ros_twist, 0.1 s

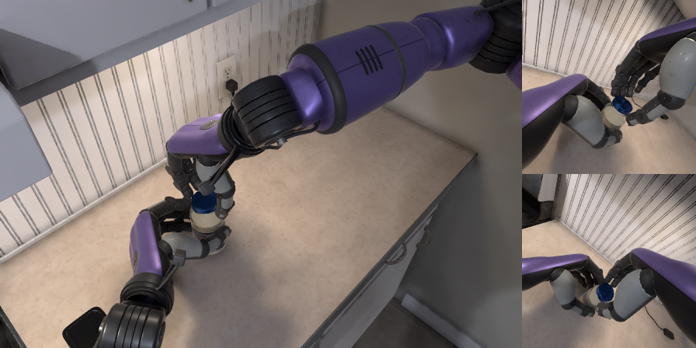R 836 -4 167, 1 -3 -100, 100 4 1, 67, tips 26 35 217, 37 129 219, 7 128 219, -22 129 213, -48 133 191. L 840 0 90, 3 -90 -44, -100 -4 0, 68, tips 26 -31 218, 37 -124 219, 7 -126 219, -21 -121 212, -48 -124 191. Camera 345 339 851, 48 -50 -72, -72 -70 1

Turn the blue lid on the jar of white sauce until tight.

right_twist: {linear: {x: 0.001, y: -0.006, z: 0.002}, angular: {x: 0.00, y: -0.01, z: 1.17}}
right_gripper: {position: 0.067}
right_thumb: {thumb_x: 0.000, thumb_y: 0.000, thumb_z: 0.000}
right_index: {index_x: 0.000, index_y: 0.000, index_z: 0.000}
right_middle: {middle_x: 0.000, middle_y: 0.000, middle_z: 0.000}
right_ring: {ring_x: 0.000, ring_y: 0.000, ring_z: 0.000}
right_little: {little_x: 0.000, little_y: 0.000, little_z: 0.000}
left_twist: {linear: {x: 0.000, y: 0.000, z: 0.000}, angular: {x: 0.00, y: 0.00, z: 0.00}}
left_gripper: {position: 0.053}
left_thumb: {thumb_x: 0.000, thumb_y: 0.000, thumb_z: 0.000}
left_index: {index_x: 0.000, index_y: 0.000, index_z: 0.000}
left_middle: {middle_x: 0.000, middle_y: 0.000, middle_z: 0.000}
left_ring: {ring_x: 0.000, ring_y: 0.000, ring_z: 0.000}
left_little: {little_x: 0.000, little_y: 0.000, little_z: 0.000}
